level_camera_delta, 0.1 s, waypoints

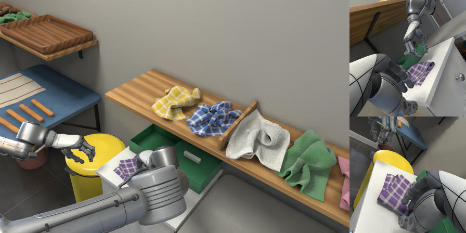R -62 838 723, -4 100 6, -51 -7 86, 22, tips 16 33 134, 25 71 135, 7 71 135, -11 43 71. L -306 834 784, 45 89 5, -89 46 -8, 26, tips 15 -30 134, 25 -72 135, 7 -72 135, -11 -43 71. Base. Camera 1637, 4 60 80, 100 -7 0

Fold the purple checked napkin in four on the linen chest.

R488503521499497499499t500502500i500499500m500499500r500500500 L499500500500500498499t500501500i500500500m500500500r500500500 B500500500
